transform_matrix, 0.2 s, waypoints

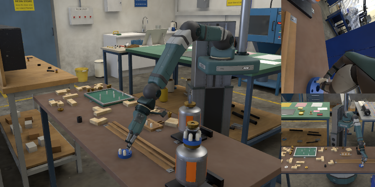R 555 -549 53, -13 -36 -92, 93 -35 1, 0, tips 15 37 124, 16 59 125, 7 45 62. Base. Camera 1526 -570 569, -95 7 -29, 8 100 -2
matrix: 0.332 0.935 -0.126 0.555 0.861 -0.355 -0.363 -0.549 -0.385 0.012 -0.923 0.053; gripper: 0.000; thumb: 0.015 0.037 0.124; index: 0.016 0.059 0.125; middle: 0.007 0.045 0.062
base: 0.000 0.000 0.000

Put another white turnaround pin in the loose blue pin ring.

matrix: 0.354 0.928 -0.114 0.554 0.856 -0.371 -0.360 -0.550 -0.377 0.029 -0.926 0.049; thumb: 0.016 0.049 0.120; index: 0.018 0.047 0.121
